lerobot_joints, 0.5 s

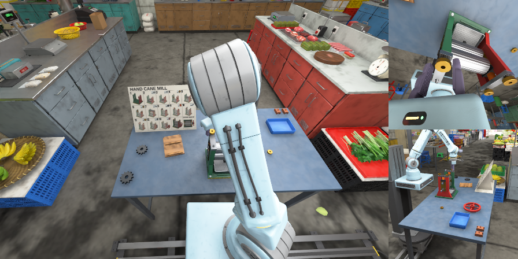R joints -47 28 -45 118 15 52 115, 475 84 252, 0 -1 -100, 57 -82 0, 40. Torso joints 595. Base. Head 0 49. Camera 18 184 779, 65 0 -76, 0 -100 0
{"j1.pos": -46.6, "j2.pos": 28.4, "j3.pos": -45.5, "j4.pos": 118.4, "j5.pos": 14.7, "j6.pos": 52.1, "j7.pos": 115.0, "grip.pos": 56, "t1.pos": 595.3, "forward.pos": 0.0, "left.pos": 0.0, "turn_left.pos": 0.0, "pan.pos": -0.1, "tilt.pos": 49.3}

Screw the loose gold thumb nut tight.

{"j1.pos": -33.9, "j2.pos": 25.3, "j3.pos": -25.6, "j4.pos": 115.9, "j5.pos": 2.4, "j6.pos": 49.4, "j7.pos": 64.1, "grip.pos": 56, "t1.pos": 595.3, "forward.pos": -0.1, "left.pos": 0.0, "turn_left.pos": 0.0, "pan.pos": -0.1, "tilt.pos": 49.3}
